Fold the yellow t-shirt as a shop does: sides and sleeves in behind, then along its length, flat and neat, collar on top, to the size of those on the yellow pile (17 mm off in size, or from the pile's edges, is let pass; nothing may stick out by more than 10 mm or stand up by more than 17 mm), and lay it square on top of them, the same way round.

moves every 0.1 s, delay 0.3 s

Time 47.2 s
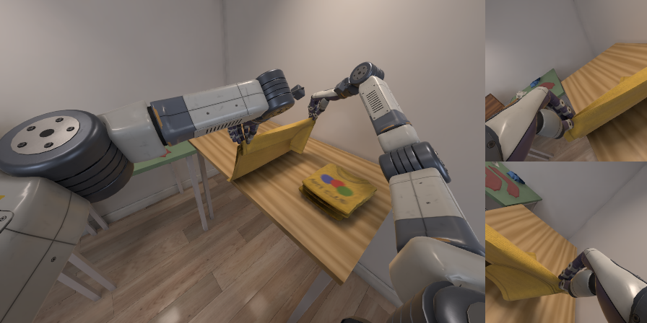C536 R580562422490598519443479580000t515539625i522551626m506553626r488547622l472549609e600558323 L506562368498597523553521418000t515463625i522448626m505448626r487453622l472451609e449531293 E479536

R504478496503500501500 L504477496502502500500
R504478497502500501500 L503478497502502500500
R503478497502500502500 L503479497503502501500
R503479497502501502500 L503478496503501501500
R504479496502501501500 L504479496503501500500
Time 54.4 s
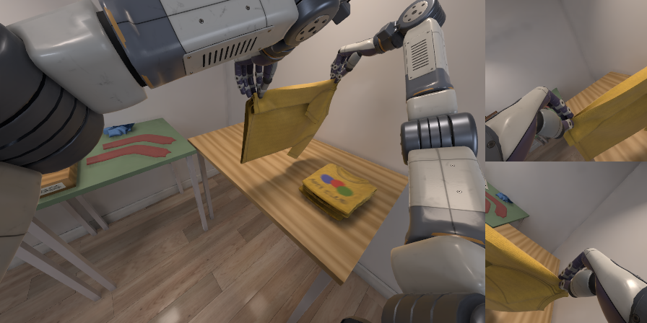C536 R588525414484593532446465577000t514540625i522551626m506553626r488547622l472549609e599540321 L513525362501593538545533417000t515463625i522447626m505447626r487453622l472451609e453511283 E479536

R503501497 L502505498499500499500e500496497
R503501497 L502505499
R503501498500500499500 L502505499500501499500
R502502499 L501507499500501499500
R501503500 L500507500499500499500
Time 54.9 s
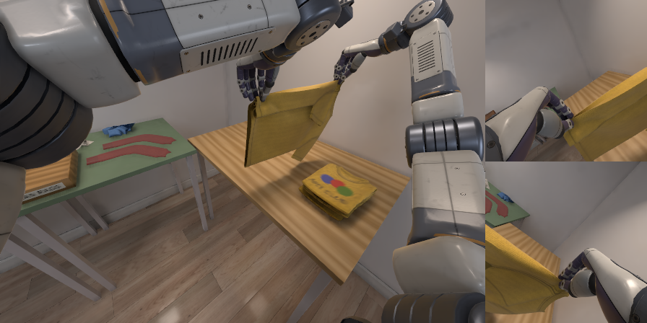C536 R590525411484594531446465577000t514540625i522551626m506553626r488547622l472549609e601542320 L515527360503593537544532416000t515463625i522447626m505448626r487453622l472451609e453508281 E479536

R499505502 L500508502
R498507503 L500510503499500500500
R497509505 L499513504499499501500
R496511507 L497514504
R494512509 L497514505499499500500
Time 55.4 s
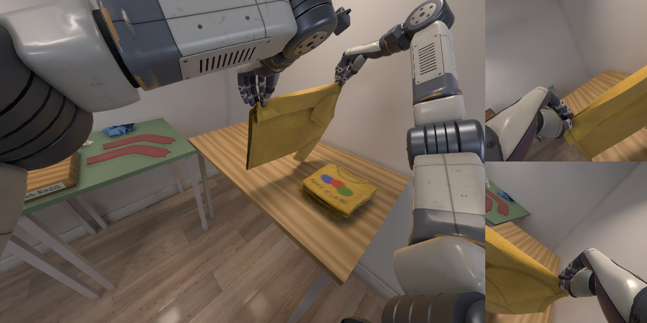C536 R591527411485594531446466577000t514540625i522551626m506553626r488547622l472549609e603543319 L515531360504593536545530416000t515463625i522447626m505448626r487453622l472451609e452510282 E479536

R493512510 L496513506499499500500
R492512510 L495513507499499501500
R492511511 L494512509499499501500
R491511512501501500500 L492512511
R490510514502501500500 L490512513500499500500e497505503
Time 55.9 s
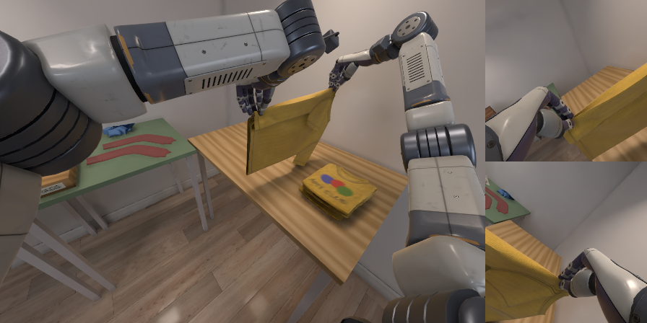C536 R588532415485594531446466577000t514540625i522551626m506553626r488547622l472549609e602546320 L514538363503594534546529416000t515463625i522447626m505448626r487453622l472451609e452513285 E479536

R488510515503501500500 L488511515
R488511515503501500500e497505502 L488511515500499501500
R488511515503502500500 L488512515e496513507
R489511514503502501500 L489512515
R488513514503501501500 L488513515500499500500
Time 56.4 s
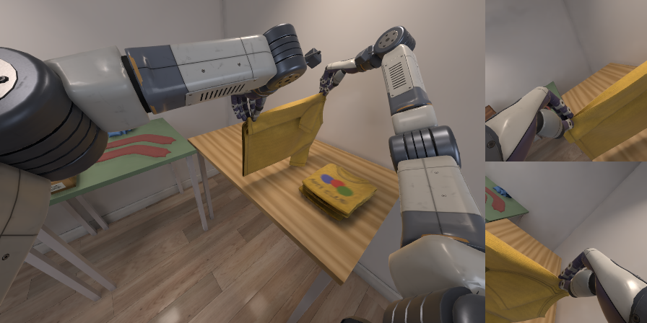C536 R583538422485593533447464577000t514540625i522551626m506553626r488547622l472549609e599548323 L509544369502594534547529417000t515463625i522447626m505448626r487453622l472451609e450516287 E479536

R488514514503501501500 L488513514500499501500
R489514514503501501500 L489514513
R490514513504501501500 L490514513501499501500
R490515513504501501500 L489515513
R489516513503501501500 L490515514501499501500
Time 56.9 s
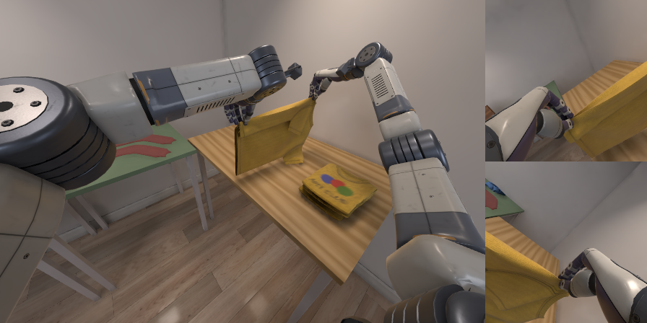C536 R577545430485591538449460576000t514540625i522551626m506553626r488547622l472549609e597552325 L503551377500594533548529417000t515463625i522447626m505447626r487453622l472451609e449522290 E479536

R490515513503501500500 L489514513501499501500
R490514512503501500500 L490514512501500501500e497515506
R491513511 L491513511501500501500
R491513511502501501500 L491513511501500501500
R492511510 L492511510501499501500
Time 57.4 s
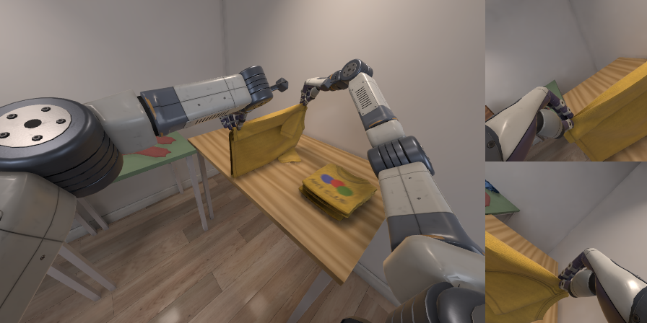C536 R571553437485589544451455575000t514540625i522551626m506553626r488547622l472549609e594557326 L498558384498594534549531418000t515463625i522447626m505447626r487453622l472451609e448528292 E479536

R493511509502501501500 L492511510501499501500
R492510509 L493511509501500501500
R493511509 L493510508e499510504
R494510508501500500500 L493509508e499510503
R494509507502501500500 L494509508501500501500
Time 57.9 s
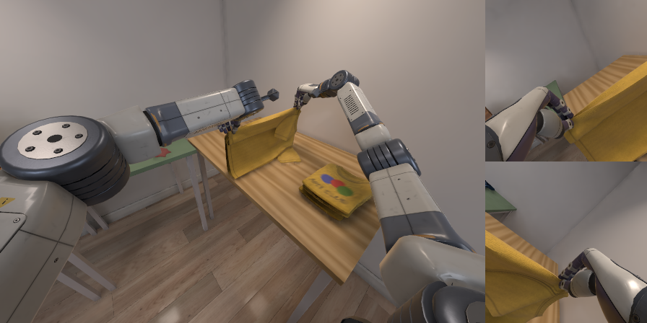C536 R567559443485587547453452574000t514540625i522551626m506553626r488547622l472549609e590560328 L493565390496593535549533419000t515463625i522447626m505447626r487453622l472451609e447534294 E479536

R495508507 L495508507
R495507507 L495507506
R494507506501500500500 L495507506
R495506505 L495507506e500508502
R497506505501501500500 L497506505500500501500e501510502
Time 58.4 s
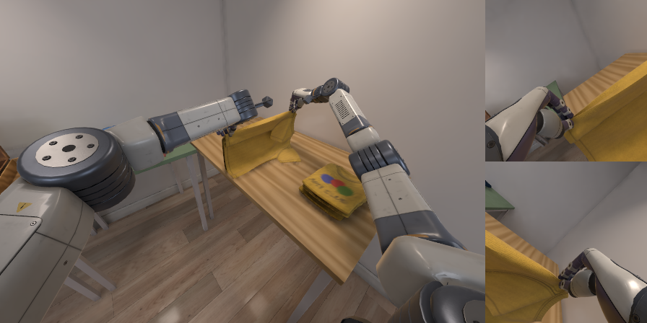C536 R564564447485586549454450573000t514540625i522551626m506553626r488547622l472549609e586561330 L490570394494593536548535419000t515463625i522447626m505447626r487453622l472451609e447538295 E479536

R497505504 L497506504501500501500e500511503
R496505504 L497505503
R497504503 L497504503
R498502502
hold
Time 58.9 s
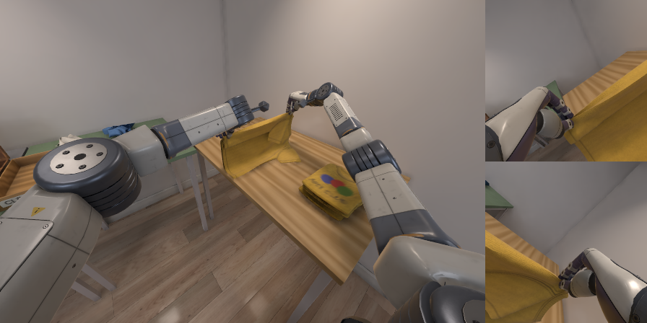C536 R561567450485585550455449573000t514540625i522551626m506553626r488547622l472549609e582562331 L488574397494593537548535419000t515463625i522447626m505447626r487453622l472451609e447543296 E479536

hold
hold
L499500500
hold
hold
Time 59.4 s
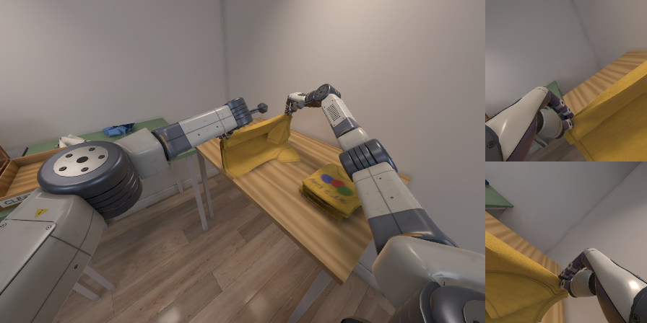C536 R561568451485585550455449573000t514540625i522551626m506553626r488547622l472549609e581561332 L487575398494593537548536420000t515463625i522447626m505447626r487453622l472451609e447544296 E479536

R501500500500500501500
hold
R500500500
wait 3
R500501500 L500501500
R500503500 L500502500
R500504499 L500503500
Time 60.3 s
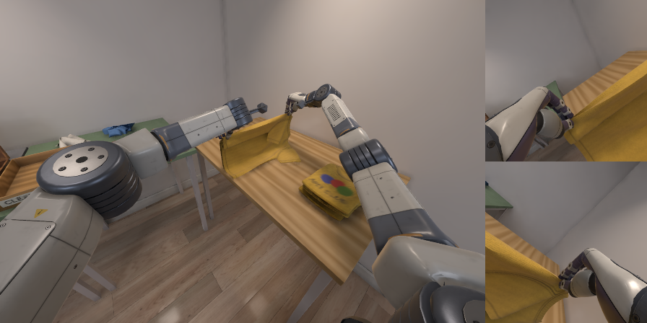C536 R561568451485585550455449573000t514540625i522551626m506553626r488547622l472549609e581561332 L487575398494593537548536420000t515463625i522447626m505447626r487453622l472451609e447544296 E479536

R501504499 L500503499499500500500
R501505499 L501504499
R501505499 L501505499
R502506498499500499500 L501505498500499499500
R503506497 L501505497
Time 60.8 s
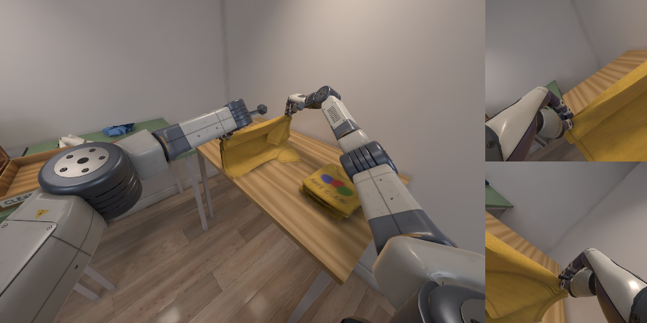C536 R561570451485585550455449573000t514540625i522551626m506553626r488547622l472549609e582563332 L487576398494593537548535419000t515463625i522447626m505447626r487453622l472451609e447544296 E479536

R504506495498499499500 L503505496499500500500
R505506494498498499500 L505506494
R506506492497498499500 L506506493499500499500
R508506491497498499500 L506506492499500499500
R508506491497499500500 L506505492
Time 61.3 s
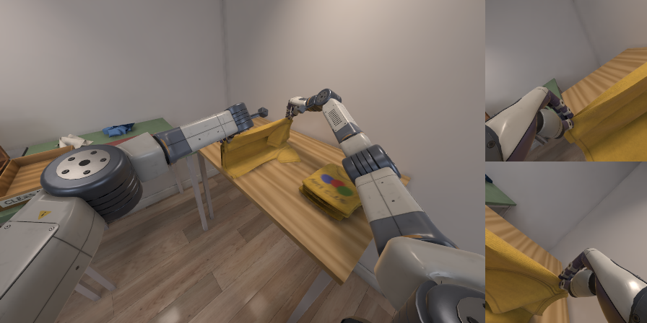C536 R562573449485586548454451574000t514540625i522551626m506553626r488547622l472549609e584565331 L488579396494593536548534419000t515463625i522447626m505447626r487453622l472451609e446545297 E479536

R507507492497499500500 L506506492499500500500
R506508492497499499500 L505507493
R506508492498499499500 L505507493499500499500
R506508492498499500500 L505507493499500499500
R507507493498499500500 L505507493
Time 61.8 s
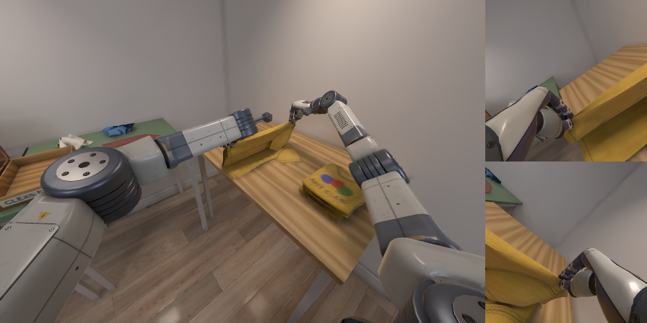C536 R566577444485589543451455575000t514540625i522551626m506553626r488547622l472549609e588567329 L491582392495594534549532419000t515463625i522447626m505447626r487453622l472451609e445547297 E479536

R505508493498499500500 L505507494499500500500
R505508494498499500500 L505507495
R505507495498499500500 L505507495499500499500
R504506495 L504506495e500498500
R503504496499499500500 L502505496499500500500e500498500
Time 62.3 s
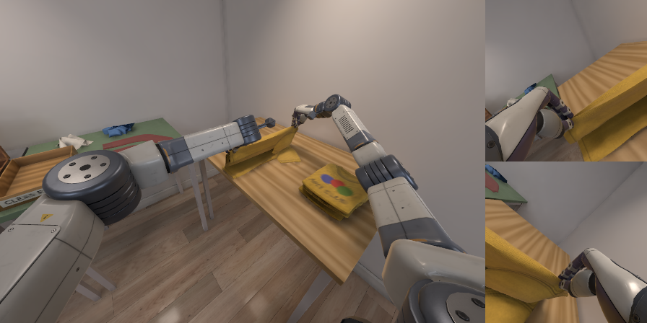C536 R569581440485591540450458576000t514540625i522551626m506553626r488547622l472549609e592570326 L494586389496594533549531419000t515463625i522447626m505447626r487453622l472451609e445548297 E479536

R503503497 L502503497
R502502498499500500500
R501502499
hold
hold
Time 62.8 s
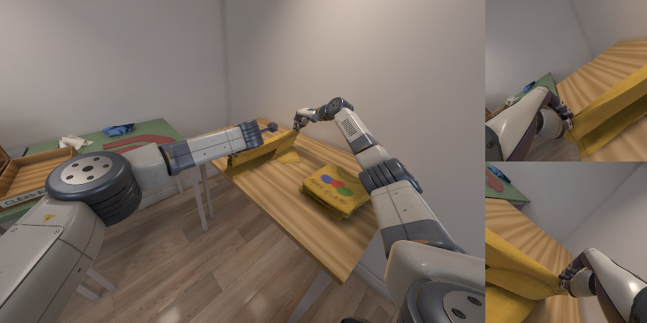C536 R571584438485591538449460576000t514540625i522551626m506553626r488547622l472549609e595571325 L496589387497595532549530418000t515463625i522448626m505447626r487453622l472451609e445549297 E479536

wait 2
R501501499 L501501498
R502503497 L502503497499500500500
R504504496499500499500 L503504496
R504505495 L504504496e501508501
R504506495498499499500e507499496 L504505495499500500500e499510502
R505507494 L504507495e501510501
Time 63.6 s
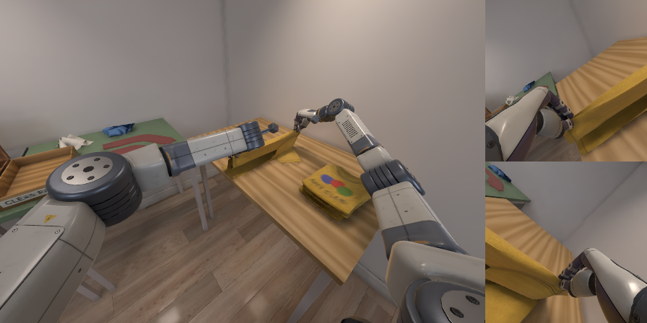C536 R571585437485592537449461576000t514540625i522551626m506553626r488547622l472549609e596572324 L496589386496595531549529418000t515463625i522448626m505447626r487453622l472451609e445549297 E479536

R506507493498499499500 L505506494499499500500
R506509492 L506507493
R506509493498499499500 L506508493499499500500
R506509493497500499500 L505508493498500500500
R506509492497500499500 L506508493498500500500
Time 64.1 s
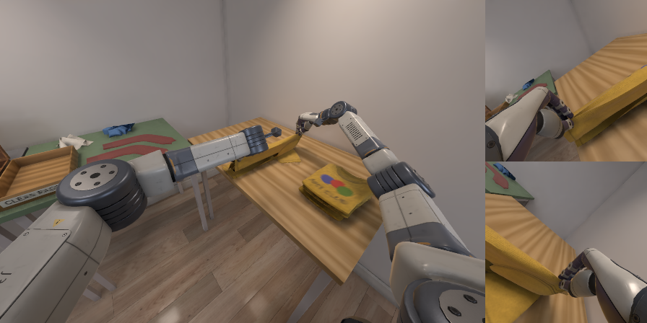C536 R574589434486593534447464577000t514540625i522551626m506553626r488547622l472549609e599572322 L499592383496595530550528418000t515463625i522448626m505447626r487453622l472451609e446553297 E479536

R507510491497499499500 L506508492498499500500
R508510491497499499500 L507509492
R508511491497499499500 L507509492498500500500
R507510492497499499500 L506509492498500500500
R507510492497499499500 L506508492498499499500
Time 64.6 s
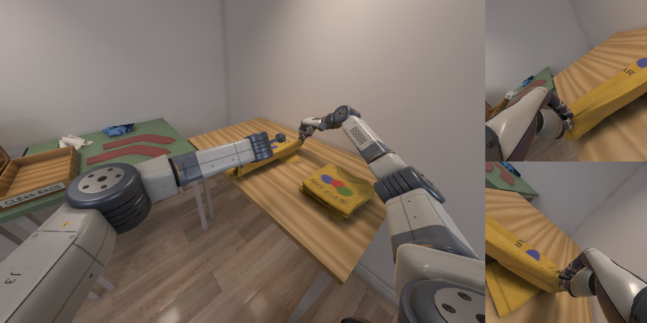C536 R577594429488595529446469578000t514540625i522551626m506553626r488547622l472549609e603574319 L502597379496596527551525418000t515463625i522448626m505447626r487453622l472451609e447555297 E479536

R507509491497499499500 L506508492498499499500
R507510491497499500500 L506509492498499500500
R507510492497499500500 L506509493498499500500
R507510493497499499500 L506508493498500500500
R506509493497500499500 L506507493498500500500
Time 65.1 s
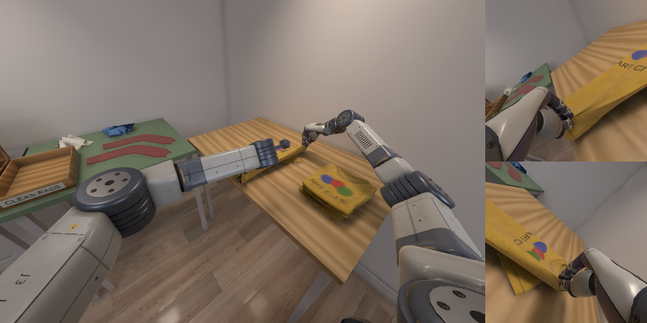C536 R581599425489596524444474579000t514540625i522551626m506553626r488547622l472549609e606575316 L505601375497597524552522417000t515463625i522448626m505447626r487453622l472451609e448557297 E479536

R505509492497500499500 L505507493498499500500
R505508493497499499500 L505507494498499500500
R505507494497499500500 L504507495e503500500
R505507495497499500500 L504506495499500500500
R505506495498500499500 L504505495498500499500
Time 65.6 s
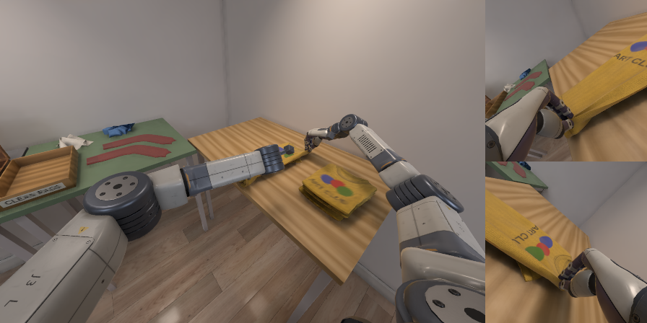C536 R584605420490598519443479579000t514540625i522551626m506553626r488547622l472549609e608576314 L508605371496598521553520417000t515463625i522448626m505448626r487453622l472451609e451560297 E479536

R504505496498500499500 L503504496
R502504497 L502503497
L502502498
R500500499
hold
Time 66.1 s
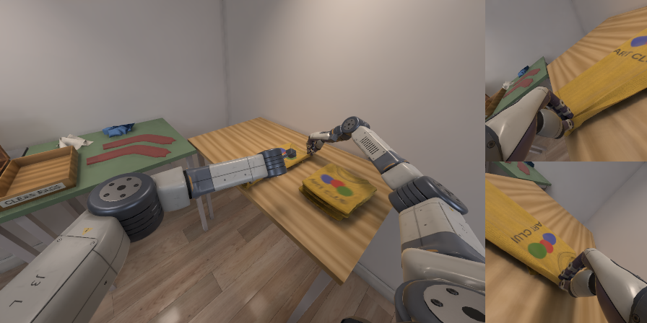C536 R587608418490598515442482580000t514540625i522551626m506553626r488547622l472549609e610576313 L510608368497598518553517417000t515463625i522448626m505448626r487453622l472451609e452560297 E479536

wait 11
R501501500 L500501500
R502502499 L501501499
R502503499 L501502498500499501500
R502502498499499500500 L502502498
R501502498 L501502499
